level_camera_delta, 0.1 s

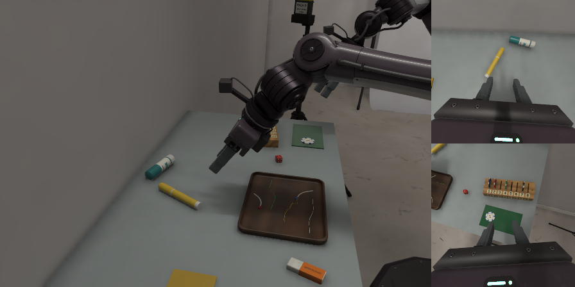R 310 324 1001, -49 87 -7, -13 0 99, 40. L 11 368 661, -54 82 18, 30 0 95, 45. Camera 462, 0 44 90, 100 0 0

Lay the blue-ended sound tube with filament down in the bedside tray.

R500501500 L490508493498509498497
